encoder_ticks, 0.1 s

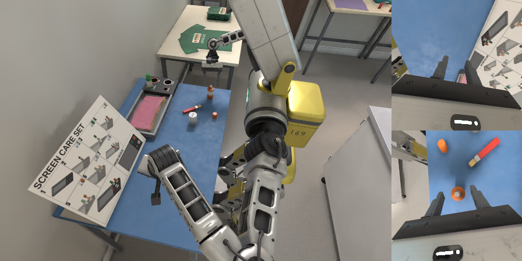R joints 47 97 -66 114 -63 70 -93, 288 -360 96, -9 46 -88, 98 18 0, 62. L joints 110 88 -99 131 -86 77 -49, 362 297 209, 29 -20 -93, 95 0 30, 40. Torso joints 402. Base. Camera 168 583 839, 14 -62 -77, -98 -22 0
2584,3155,1297,3340,1329,2842,990,62,3301,3052,916,3535,1074,2922,1491,40,402,0,0,2048

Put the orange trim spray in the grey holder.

2564,3139,1278,3327,1315,2810,976,62,3301,3052,916,3535,1074,2922,1491,40,402,0,0,2048
